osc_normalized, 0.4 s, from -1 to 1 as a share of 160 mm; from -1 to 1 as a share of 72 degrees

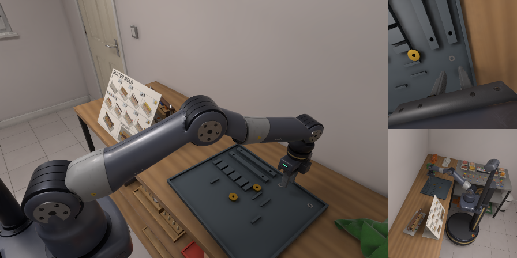R 671 -274 56, 0 0 -100, 99 -11 0, 30. Base. Camera 70 -454 649, 55 61 -57, 74 -67 0

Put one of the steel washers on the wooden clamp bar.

[0.000, -0.008, -0.002, 0.000, 0.000, 0.000, 0.45, 0.000, -0.503, -0.001]
